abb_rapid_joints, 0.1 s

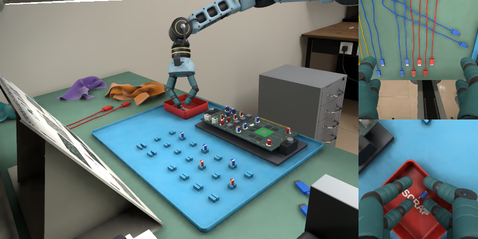R joints 78 93 -96 80 -61 62 -160, 421 -543 45, 28 31 -91, 73 -69 0, 14, tips 19 -15 131, 19 15 131, -19 15 131, -19 -15 131. L joints 96 27 -72 86 -85 111 -29, 489 103 267, 0 0 -100, 0 -100 0, 112, tips 19 66 131, 19 -66 131, -19 -66 131, -19 66 131. Torso joints 655. Base. Camera 890 139 381, -50 -75 -43, -81 58 -9
T_ROB_R: MoveAbsJ [77.6,93.3,-95.6,79.9,-61.5,62.0,-160.4], vmax, fine, tool0;
T_ROB_R: g_MoveTo 13.8;
T_ROB_R: Set_thumb [18.6,-15.1,130.8];
T_ROB_R: Set_index [18.6,14.9,130.9];
T_ROB_R: Set_middle [-18.6,15.2,131.2];
T_ROB_R: Set_ring [-18.6,-15.0,131.1];
T_ROB_L: MoveAbsJ [96.2,27.3,-72.4,86.4,-85.5,110.6,-29.2], vmax, fine, tool0;
T_ROB_L: g_MoveTo 111.7;
T_ROB_L: Set_thumb [18.6,66.1,131.0];
T_ROB_L: Set_index [18.6,-66.1,131.0];
T_ROB_L: Set_middle [-18.6,-66.1,131.0];
T_ROB_L: Set_ring [-18.6,66.1,131.0];
Set_torso [654.5];
Set_base [0.0,0.0,0.0];

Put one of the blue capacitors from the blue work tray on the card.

T_ROB_R: MoveAbsJ [77.8,93.5,-95.3,80.1,-61.7,62.5,-160.1], vmax, fine, tool0;
T_ROB_R: g_MoveTo 14.0;
T_ROB_R: Set_thumb [18.6,-14.8,130.8];
T_ROB_R: Set_index [18.6,14.8,131.0];
T_ROB_R: Set_ring [-18.6,-14.9,131.0];
Set_base [-0.1,0.1,0.0];
